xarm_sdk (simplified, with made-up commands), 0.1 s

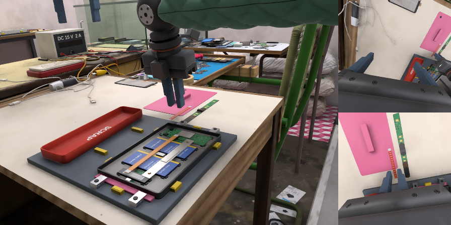R 770 125 40, 18 -2 -98, -11 -99 0, 16. L 778 400 234, 0 0 -100, 0 -100 0, 110. Camera 239 -161 253, 80 46 -37, 48 -88 -6
right.set_servo_cartesian([770.1, 124.9, 39.6, 179.8, -10.6, -6.1])
right.set_gripper_position(122)
left.set_servo_cartesian([777.7, 399.7, 234.3, 180.0, 0.1, 0.0])
left.set_gripper_position(850)

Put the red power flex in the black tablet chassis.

right.set_servo_cartesian([772.1, 126.1, 39.9, 180.0, -10.9, -6.0])
left.set_servo_cartesian([777.9, 399.6, 234.7, 180.0, 0.1, 0.0])
